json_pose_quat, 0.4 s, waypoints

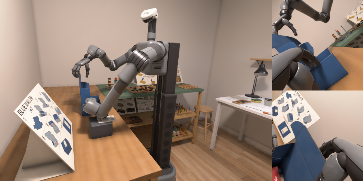R 567 -25 263, 8 5 -100, 81 58 9, 64, tips 16 6 124, 27 87 125, 6 87 125, -16 87 121. L 504 148 61, 2 -60 -80, -1 80 -60, 68, tips 17 -6 124, 27 -90 124, 6 -93 124, -16 -87 121. Base. Camera 521 1146 452, -29 -92 -25, -95 29 4
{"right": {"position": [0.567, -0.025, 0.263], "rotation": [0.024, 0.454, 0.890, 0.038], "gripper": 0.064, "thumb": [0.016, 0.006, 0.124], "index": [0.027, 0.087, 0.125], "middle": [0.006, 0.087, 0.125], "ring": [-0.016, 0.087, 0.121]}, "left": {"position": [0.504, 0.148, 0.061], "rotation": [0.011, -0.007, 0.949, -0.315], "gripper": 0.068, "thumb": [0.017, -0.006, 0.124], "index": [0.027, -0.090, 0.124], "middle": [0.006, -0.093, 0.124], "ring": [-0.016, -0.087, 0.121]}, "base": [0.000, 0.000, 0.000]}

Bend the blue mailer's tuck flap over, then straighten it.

{"right": {"position": [0.568, -0.025, 0.262], "rotation": [0.020, 0.455, 0.890, 0.034], "thumb": [0.016, 0.007, 0.123], "index": [0.028, 0.087, 0.125]}, "left": {"position": [0.504, 0.148, 0.048], "rotation": [0.008, -0.009, 0.952, -0.305], "gripper": 0.054, "thumb": [0.017, -0.007, 0.124], "index": [0.027, -0.084, 0.125], "middle": [0.006, -0.081, 0.124]}}
